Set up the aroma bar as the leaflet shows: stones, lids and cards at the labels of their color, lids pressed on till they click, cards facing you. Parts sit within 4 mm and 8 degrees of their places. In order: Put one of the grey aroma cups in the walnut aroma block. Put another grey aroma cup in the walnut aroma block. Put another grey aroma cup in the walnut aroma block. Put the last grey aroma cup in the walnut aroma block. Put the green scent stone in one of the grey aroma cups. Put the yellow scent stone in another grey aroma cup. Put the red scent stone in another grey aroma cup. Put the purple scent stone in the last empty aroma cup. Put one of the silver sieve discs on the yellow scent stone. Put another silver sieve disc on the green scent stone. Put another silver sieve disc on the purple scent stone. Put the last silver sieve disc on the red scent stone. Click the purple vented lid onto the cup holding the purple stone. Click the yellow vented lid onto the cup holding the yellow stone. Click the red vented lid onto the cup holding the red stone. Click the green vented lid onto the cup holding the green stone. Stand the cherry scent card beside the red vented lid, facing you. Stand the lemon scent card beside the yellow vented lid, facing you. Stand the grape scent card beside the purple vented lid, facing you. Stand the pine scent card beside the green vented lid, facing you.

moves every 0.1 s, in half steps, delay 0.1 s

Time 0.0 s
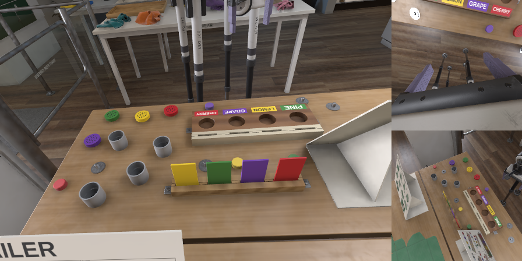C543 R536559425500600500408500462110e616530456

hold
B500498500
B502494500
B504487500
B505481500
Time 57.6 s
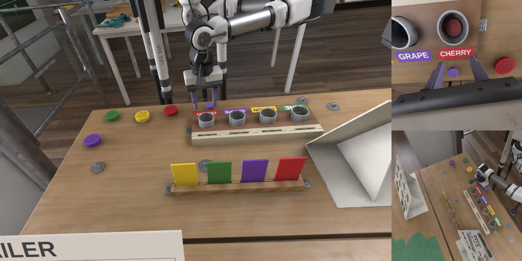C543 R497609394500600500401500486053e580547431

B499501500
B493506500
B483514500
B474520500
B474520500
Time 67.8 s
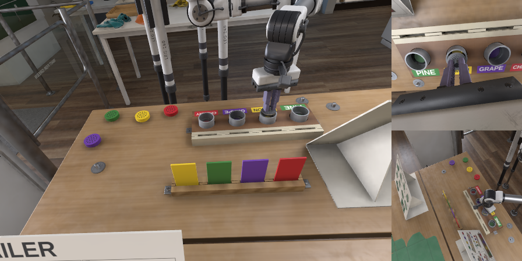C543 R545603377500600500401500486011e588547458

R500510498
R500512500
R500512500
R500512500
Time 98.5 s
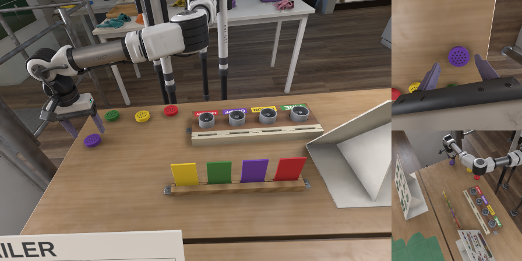C543 R403610372501600500401501486074e492546391

hold
hold
hold
hold
R502514500
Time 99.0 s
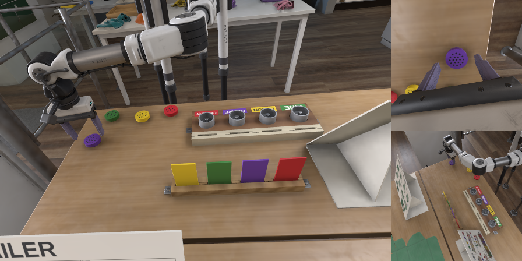C543 R402612372500600500401500486074e491548391

R502528500
R502532500502500500500
R500526500502500500462
R498518500
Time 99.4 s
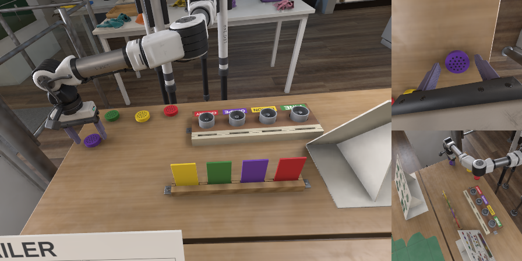C543 R402617372500600500401500486074e491550391

R500508500
hold
hold
R500500500
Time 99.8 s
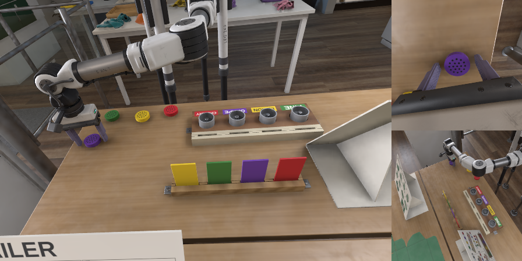C543 R402619372500600500401501486074e491551391

hold
hold
hold
hold
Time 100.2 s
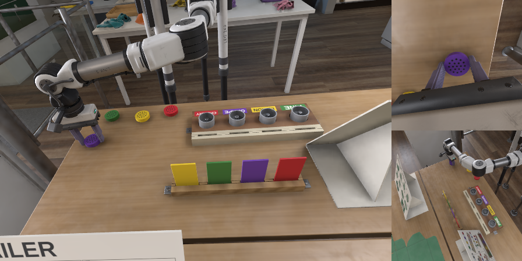C543 R402619372501600500401501486051e491551391

R516484501
R537468502
R565464503
R590468506e596484501
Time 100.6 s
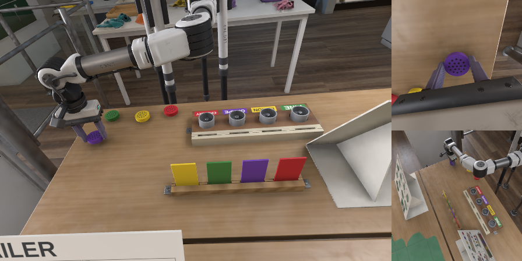C543 R408615372500600500401500486050e495549391

R607472505e611490507
R611478505500500500500e608488513
R609482505
R609482507
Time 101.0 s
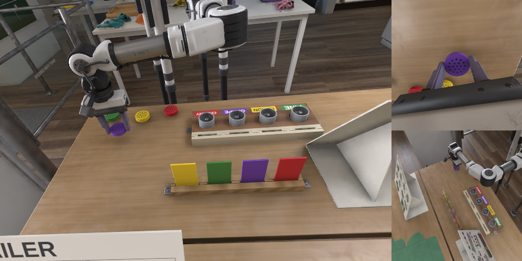C543 R430609373500600499401499486050e516546392

R611482507
R611482505
R609482505
R609482507
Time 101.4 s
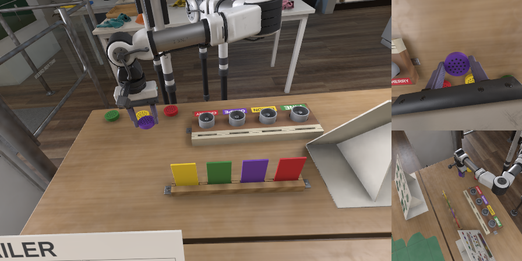C543 R454605374500600500401500486050e538543399

R611482507
R611482505
R609482505
R609482505
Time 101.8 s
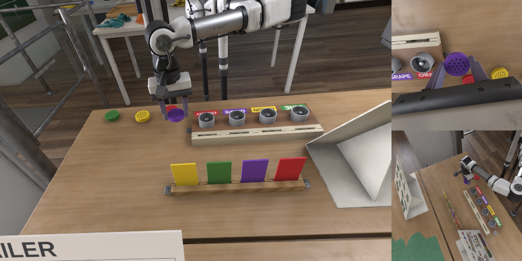C543 R477601375500600500401500486050e558541412

R609482507
R609482507
R609486505
R607492505
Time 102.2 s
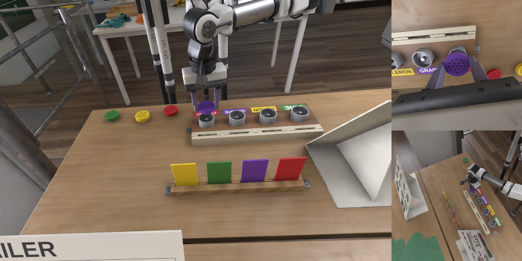C543 R501597376500600500401500486050e573540428

R596502505
R580514504
R549524501
R520530500
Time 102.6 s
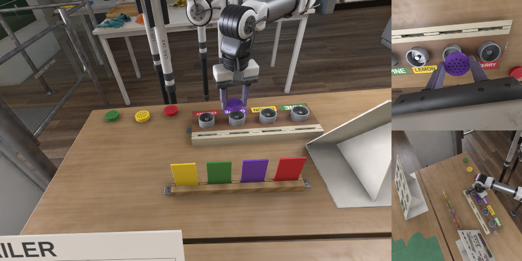C543 R519598377500600500401500486050e582542443

R506520499
hold
R500500500
hold
hold
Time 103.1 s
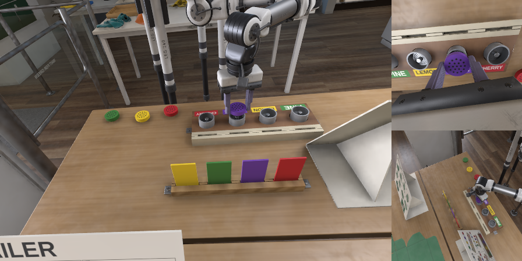C543 R521602377500600500401500486050e583544444

R500506500
R500512500
R500516498
R500518500
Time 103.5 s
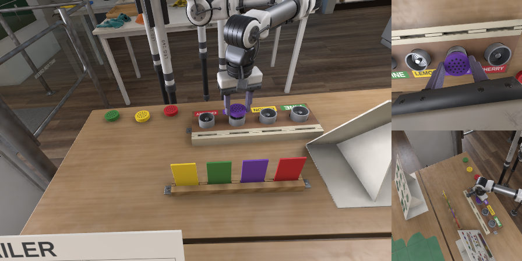C543 R521604377500600500401500486050e583545444

R500520500
R500518500
R500520500
R500526500
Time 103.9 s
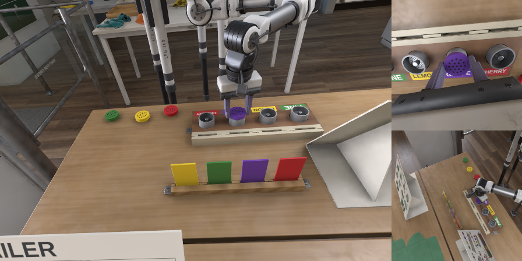C543 R521607377500600500401500486050e583546444

R500526500
R500526500
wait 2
R500514500
R500502500502500502513
R500500500
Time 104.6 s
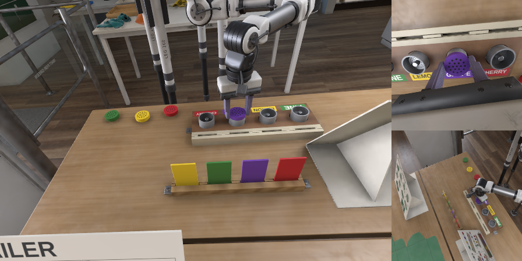C543 R521607377501600500401501486050e583546444

hold
hold
hold
hold
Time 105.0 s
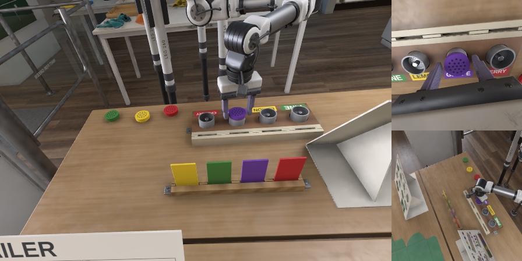C543 R521607377500600500401500486063e583546444

R498496500
R494478501
R483458505
R455452512
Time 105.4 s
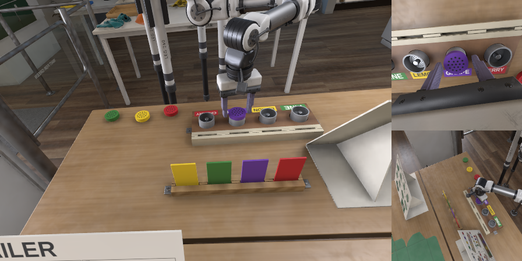C543 R521604377500600500401500486063e583545444

R428460519500498500510
R405480525e470488448
R393498527500500500500e462498436
R391510528e455500431
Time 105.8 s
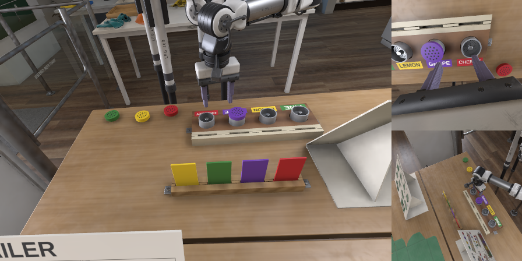C543 R504597382500600500401500485066e579541437

R392516530e447498428
R390516530e440496427
R389516528
R391518528
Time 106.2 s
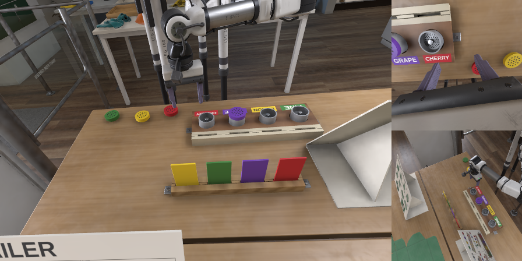C543 R480600388500600500401500486073e568540421

R391518528
R390518530
R391520528
R401524526500500500500
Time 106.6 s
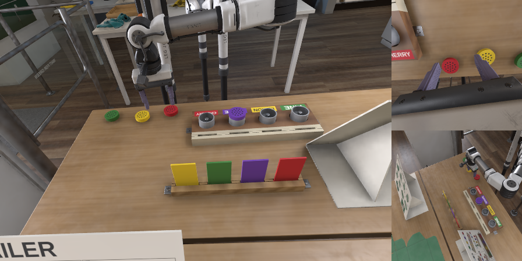C543 R456604395500600500401500486073e549540406

R413528524
R440530517
R467530508
R488520502
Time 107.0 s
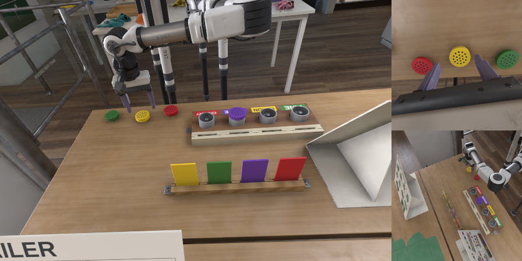C543 R440610399500600500401501485073e532542396

hold
hold
R500498500
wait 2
R498516500
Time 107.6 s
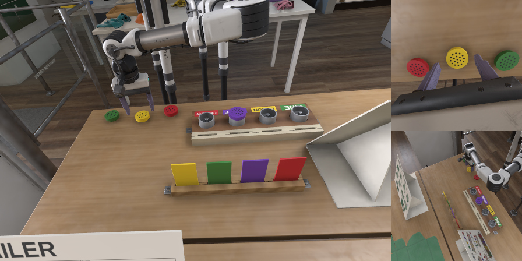C543 R440612399500600500401500485073e530543396

R498530500
R498532500
R500526500500500500462
R500516500
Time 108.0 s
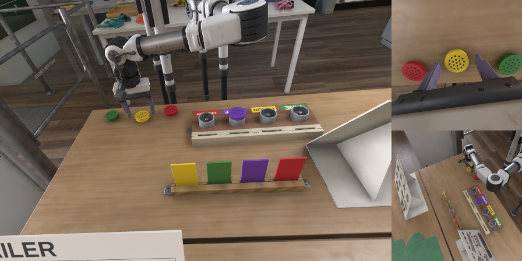C543 R439617399500600500401500486073e529545395

R500508500
hold
hold
hold
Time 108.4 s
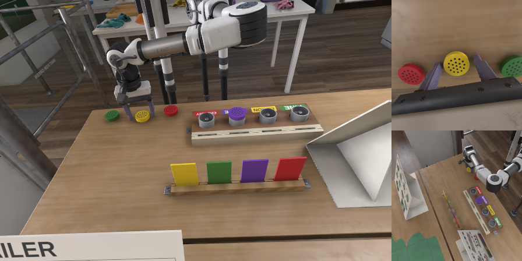C543 R439619399500600500401500486070e529546395

hold
hold
hold
R506478499
R514456498
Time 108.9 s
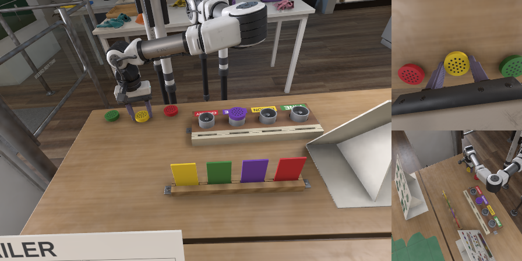C543 R439619399500600500401500486050e529546395

R537442493
R563440489
R586452483
R598466480
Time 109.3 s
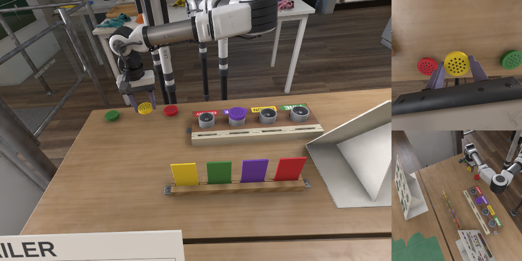C543 R445609398500600500401500486050e538540399

R602478480
R602484480
R602486480
R604488481
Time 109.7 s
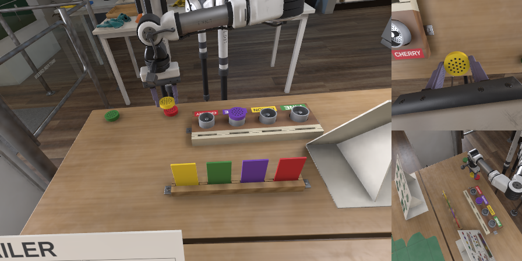C543 R468602393500600500401500485050e558539412

R604488479
R604486479
R604486479
R604488479
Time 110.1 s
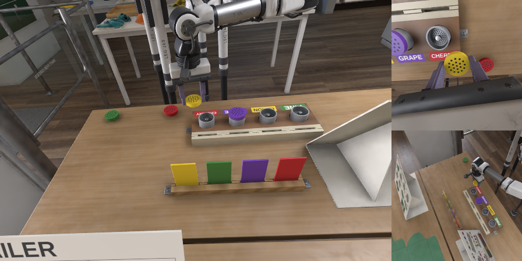C543 R491599389500600500401500486050e573539428

R604488477500500500500
R604486477
R602486480
R602488480
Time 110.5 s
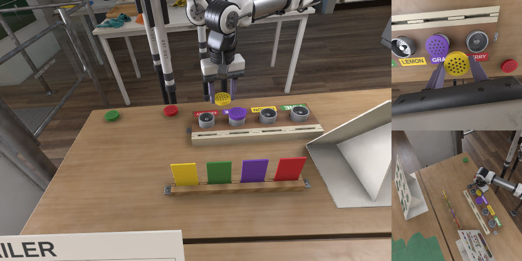C543 R513596384499600500401500486050e582540443

R604494479
R602500480
R588514482
R569528486
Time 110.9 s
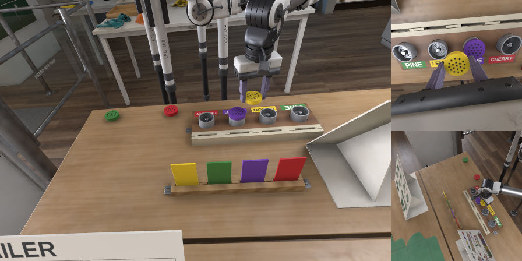C543 R536595379500600500401500486050e587542454

R539536493
R518534497
R504522499
hold
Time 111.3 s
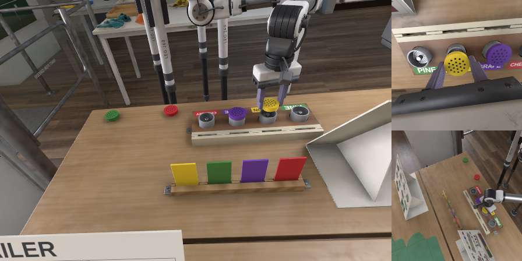C543 R546601377500600500401500486050e588546458

hold
hold
R498506498
R497512496
R498514498
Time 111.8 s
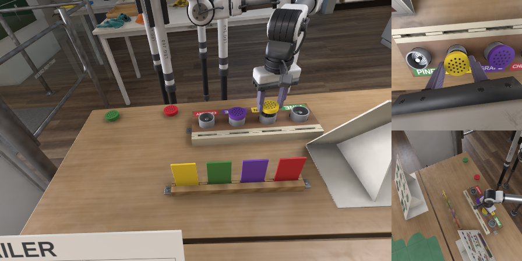C543 R545603377500600500401500486050e588546458

R500514500
R500516500
R500518500
R500520500
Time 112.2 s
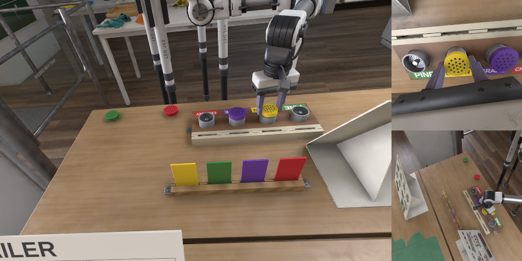C543 R545606377500600500401500486050e588548457

R500524500
R500526500
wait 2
R500512500
R500502500500500502514
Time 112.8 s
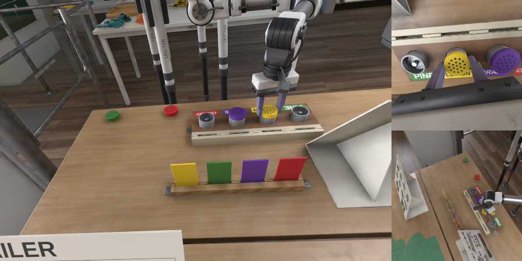C543 R545607377501600500401500486050e588548457

R498498500
R498498500500500500500
hold
R500496500e500506498
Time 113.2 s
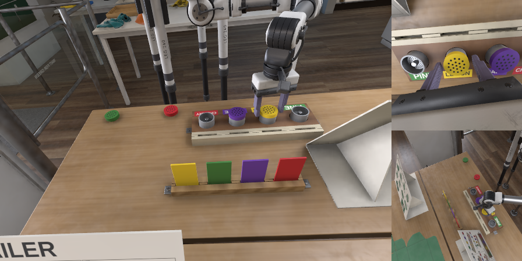C543 R545607377500600500401500486064e588548457

R496480501
R489462504
R466454512
R440456519500500500510
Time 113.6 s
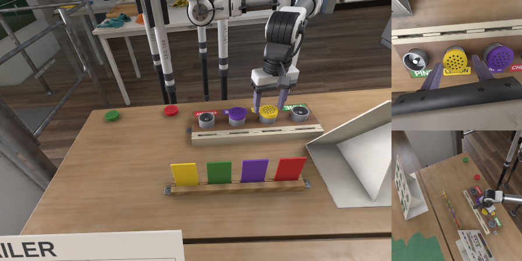C543 R544602377500600500401500486064e588547457

R419472525
R408490531
R404504531
R402510532
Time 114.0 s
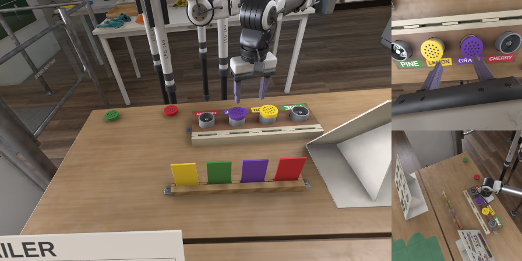C543 R528596383500600500401500486064e586543453

R402514532
R402514534
R402512534
R402512532
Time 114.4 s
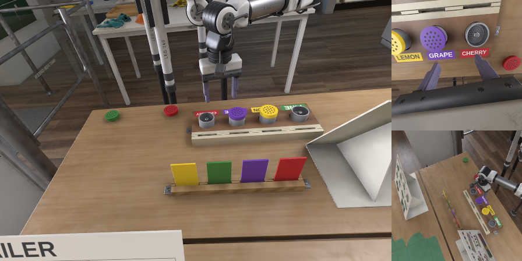C543 R507599390500600500401500486074e582541442

R402514532
R402514532
R402516532
R406520531
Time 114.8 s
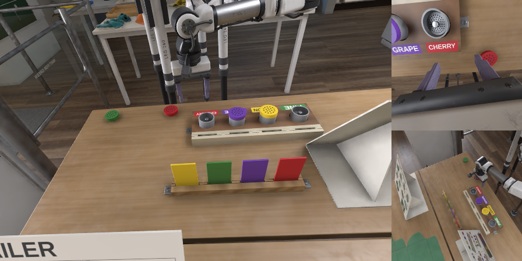C543 R486601397500600500401500486074e572540426

R415528527
R431534523500500500500
R456536514
R479532506
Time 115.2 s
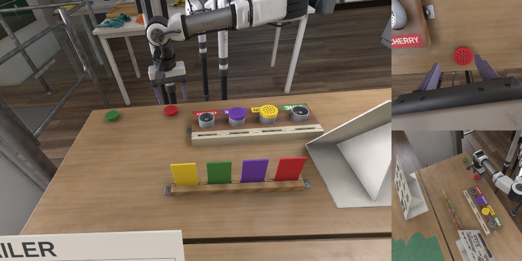C543 R468607403500600500401500485074e558540412

R494518503
hold
R500500500
hold
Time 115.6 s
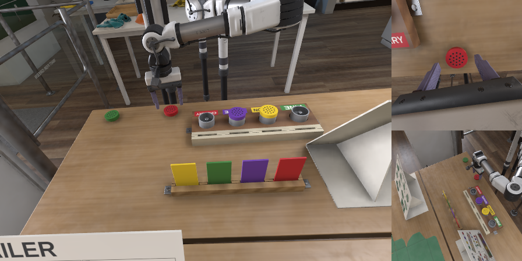C543 R465612404500600500401500485074e555542409

R500502500
R500516500
R502530500
R502532500
R500528500500500500462
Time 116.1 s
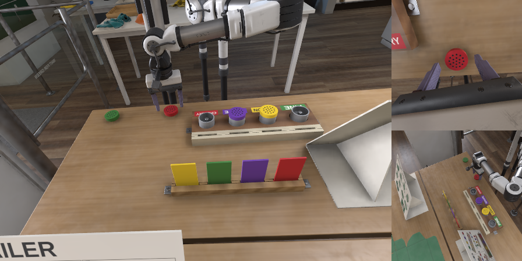C543 R465615404500600500401500486074e555544409

R500518500
hold
hold
hold
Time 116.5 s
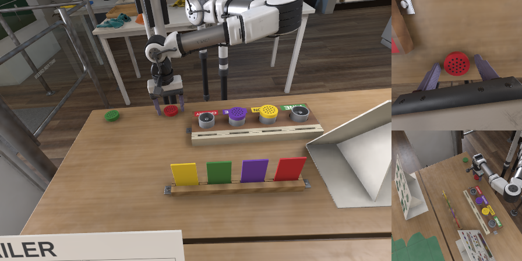C543 R465619404500600500401500486074e555546409

hold
hold
hold
hold
R504478497
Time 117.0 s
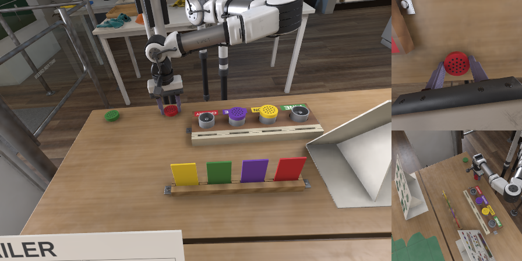C543 R465619404500600500401500486050e555546409

R510454490e512482512
R528438477e527476526
R550434461e540472540
R566442448e549482548
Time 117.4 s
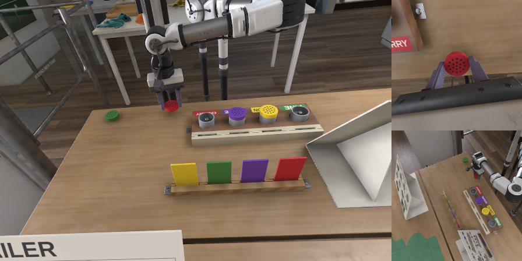C543 R468611401500600500401500486050e558543412

R577456440e545490549
R580470435
R580478435
R573490440
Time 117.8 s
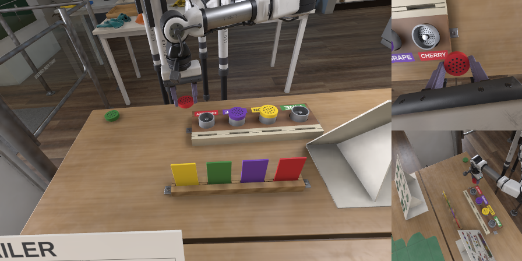C543 R484600389500600500401500486050e568540422

R560502451500500500500
R539514469
R520522484
R507516495
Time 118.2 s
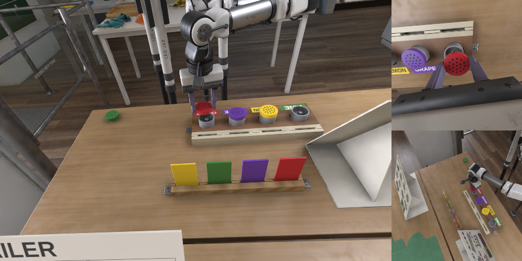C543 R496600378499600501401500486050e573541428

hold
hold
R498500500
hold
hold
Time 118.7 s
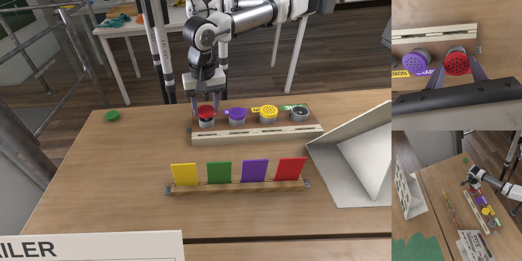C543 R497602378500600500401500486050e573542428

R500506500
R500512500
R500516500
R500516500
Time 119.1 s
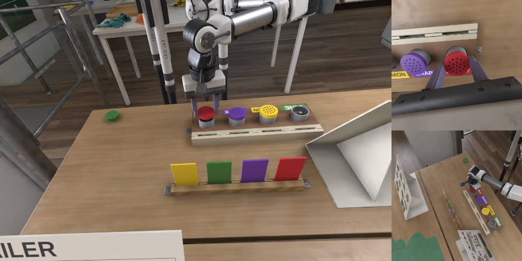C543 R497604378500600500401500486050e573543428

R500518500
R500518500
R500520500
R500526500
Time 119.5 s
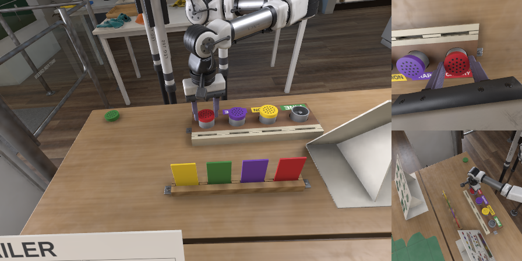C543 R497607378500600500401500486050e573544427

R500526500
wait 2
R500512500
R500502500502500500514
R500500500
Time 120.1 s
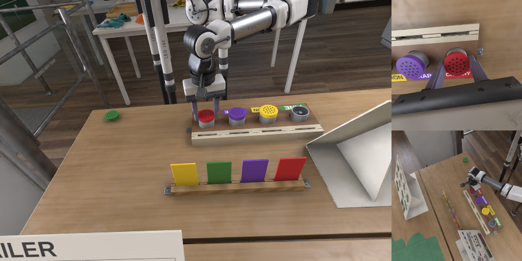C543 R497607378500600500401500486050e573545427

hold
hold
hold
hold
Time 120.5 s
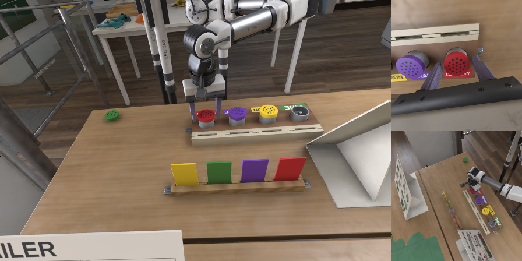C543 R497607378500600501401500486064e573544427

R500496500
R494478501
R485460505
R461454511
R434458520500500500510
